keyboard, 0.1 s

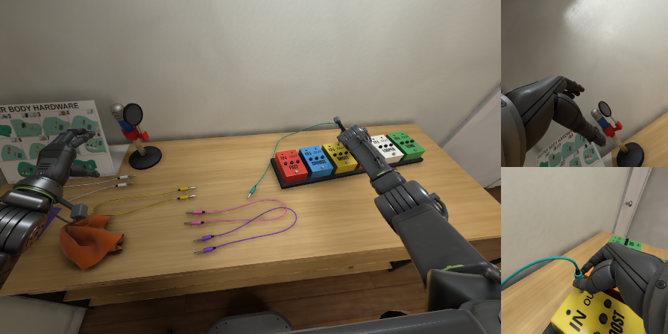R 385 542 640, -17 79 59, 91 -11 40, 4, tips 14 26 105, 14 48 106, 6 37 55, -8 35 49, -18 34 45. L -376 336 329, -1 62 79, 1 79 -62, 81, tips 13 10 103, 18 -89 104, 3 -89 105, -11 -90 102, -24 -88 86. Base. Head -6 49. Camera 658, 0 76 65, 100 0 0

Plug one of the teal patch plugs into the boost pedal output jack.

R> d1 s1 x4
